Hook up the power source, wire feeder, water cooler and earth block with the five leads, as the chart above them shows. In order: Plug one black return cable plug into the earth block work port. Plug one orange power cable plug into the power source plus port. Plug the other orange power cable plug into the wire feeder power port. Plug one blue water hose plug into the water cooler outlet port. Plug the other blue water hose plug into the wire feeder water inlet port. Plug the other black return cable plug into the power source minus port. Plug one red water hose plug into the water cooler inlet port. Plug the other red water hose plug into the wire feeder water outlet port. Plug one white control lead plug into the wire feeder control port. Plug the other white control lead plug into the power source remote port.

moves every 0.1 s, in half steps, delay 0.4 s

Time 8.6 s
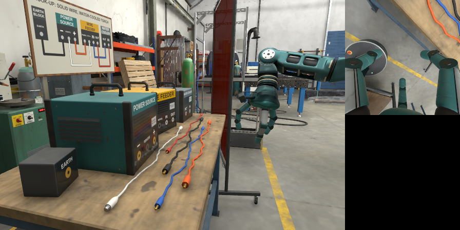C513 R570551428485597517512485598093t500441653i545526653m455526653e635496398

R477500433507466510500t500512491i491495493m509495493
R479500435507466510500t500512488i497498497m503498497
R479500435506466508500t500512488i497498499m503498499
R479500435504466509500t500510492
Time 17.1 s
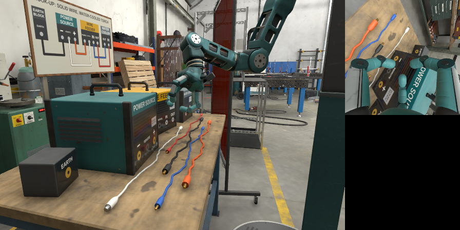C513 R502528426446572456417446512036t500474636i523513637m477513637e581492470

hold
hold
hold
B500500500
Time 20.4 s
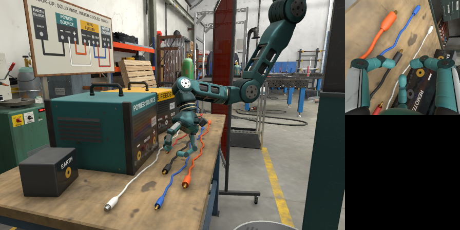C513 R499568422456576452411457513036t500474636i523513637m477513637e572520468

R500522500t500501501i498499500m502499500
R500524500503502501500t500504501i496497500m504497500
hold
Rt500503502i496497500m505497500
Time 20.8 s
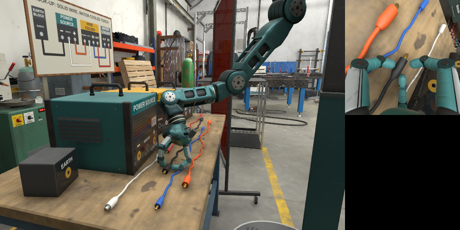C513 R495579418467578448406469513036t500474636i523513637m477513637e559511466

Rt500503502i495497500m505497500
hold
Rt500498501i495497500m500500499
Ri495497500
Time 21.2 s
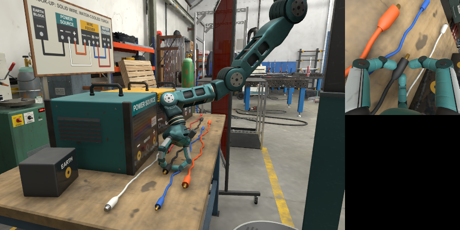C513 R496579418468579447405471513029t500478635i520511637m480512637e558509466

hold
Rt500502500i498499498m503498498
R498518501t500504500i496498497m506497498
R498514501504500507500
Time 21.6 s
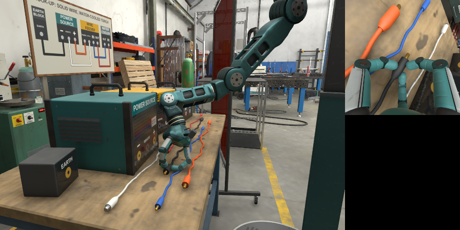C513 R496579418468579447405471513022t500479636i515509637m483510637e558509466

R498506501504500511500
R498490501505502518500t500505499i496498498m505497497
R498476501507502526500i497498498m506497496
R502466499509500529500t500506497i496498498m507496496
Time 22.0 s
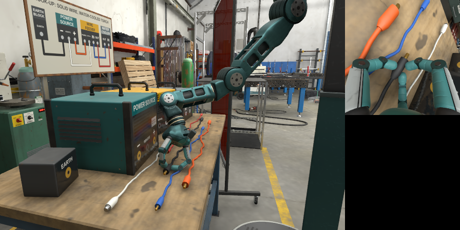C513 R495579418468579447405471513021t500478635i513508636m484509635e558509466

R504460500508500527500t500507496i496498498m508495495
R504466500504500520500t500508496i496498498
R502478499502500512500i496498498m509495494
R500490500501500506500t500508495m510494493
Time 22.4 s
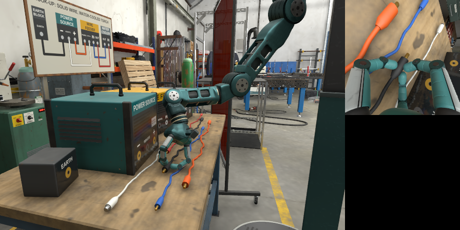C513 R495577419459577451409460513017t500479637i510505634m485509636e565515466

Rt500509494m511494492
Ri497498499m512493492
R500500500t500510493m512493491
hold
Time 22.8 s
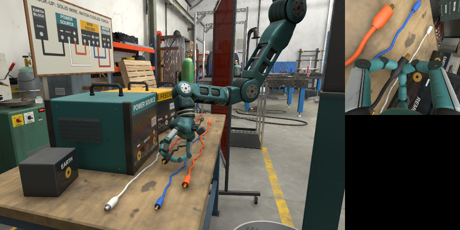C513 R495569419448572454416446511015t500479637i507504632m485509637e573520466

R500496504500504500500
R501492511500508500500
R504486519500516500500i499499501m512492491
R506480527498524501500
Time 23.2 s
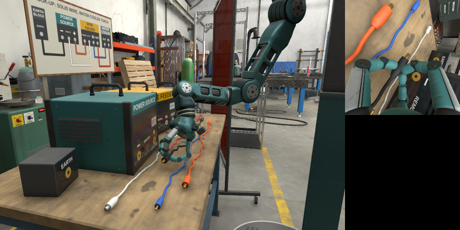C513 R495569419447572454417445510013t500479637i505503631m485509637e574520467

R511474535498530501500
R511468540498534501500
R508468544497536499500
R508472544497536499500m512492490
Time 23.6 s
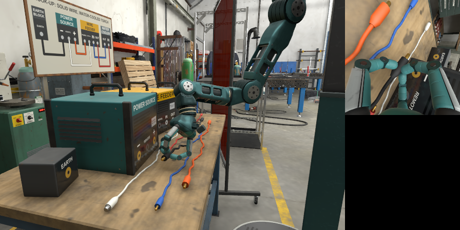C513 R495567421444572458418445516013t500479638i505503631m485509637e576521467

R510476547498538501500t500511492i500500502m512492490
R510482551498538501500m512492490
R511490556498536501500m512491490
R511496560498536501500m512491489
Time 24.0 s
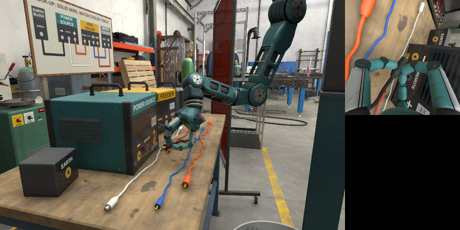C513 R497561430435571472424446537013t500479638i505503631m485509637e583525470

R511498565497538502500m512491489
R512500567497538502500m512491490
R513506573499536503500t500508494i504502505m508493493
R514510579499532503500m508493493
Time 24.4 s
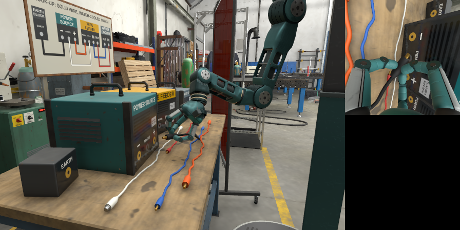C513 R499557440430571487436446555013t500479638i505503631m485509637e589527473

R514512579497528504500m509492492
R513514573497524504500i501501502m509493492
R510512554498518501500m509493492
R505508534500510500500i499500500m509493492
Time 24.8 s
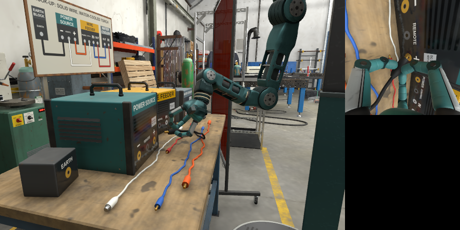C513 R502557457429569508457447573013t500479638i505503631m485509637e597529476

R503504517m508493493
R501502506501502502500m508493493
Ri498499499m508493493
R502498499m508493493
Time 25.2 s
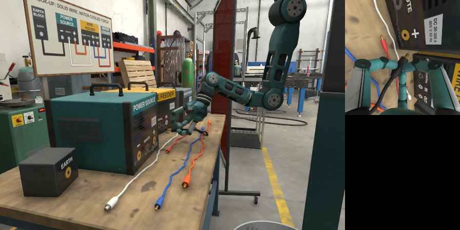C513 R504560472430569519472448581016t500479637i508505635m485509637e603530478

Rm508493493
Rm508493493 B500500501
Rm508493493 B502500506
Rm508493493 B506500516
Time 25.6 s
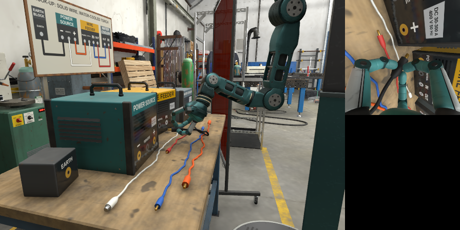C513 R505560475430568521474448581015t500479637i508505634m485509637e604530479

Rm508494494 B510500527
R497502499m507494494 B514500536
Ri498499499m507494494 B517501545
Rm507494494 B520501553
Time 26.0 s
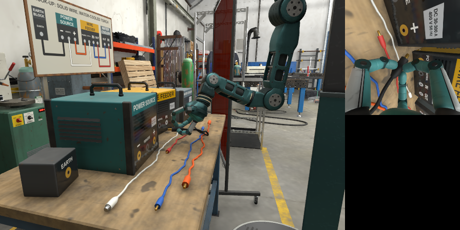C513 R505560474429568521473448581015t500479637i508505634m485509636e604530479

Rm507494494 B522501559
Ri498499499m508493493 B525501565
R499500498t500509493i496498498m510492492 B527502571
R499500498499500498500t500510493i495497498m511492491 B528502576
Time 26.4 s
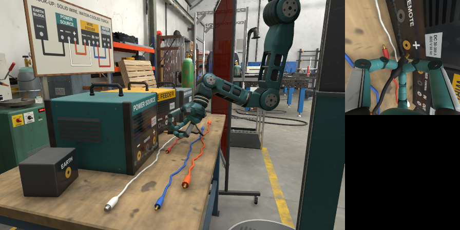C513 R500560464428568513465448578015t500479637i508505634m485509636e598530479

Rm511492491 B529502577
Ri496498499m511492491 B530502578
Rm511491491 B530502579
Ri498499500m511491491 B529502579
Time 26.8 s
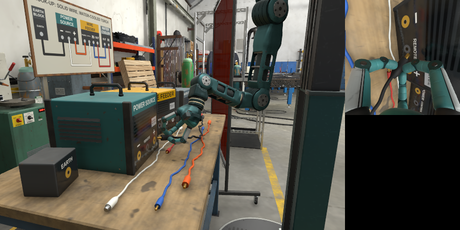C513 R494560443426568499450448569015t500479637i508504633m485509637e587530478

Rm511491491 B528502576
Rm511491490 B527502572
Rm511491490 B525502567
Rm511491490 B523502560
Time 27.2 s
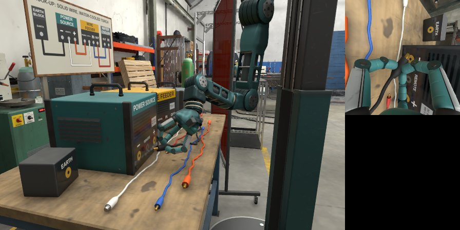C513 R492560418430568481435448555014t500479637i506504632m485509637e574530473

Rm511491490 B520502553
Rm511491490 B517501545
Rm511491490 B514501536
R499498502m511491490 B511501528
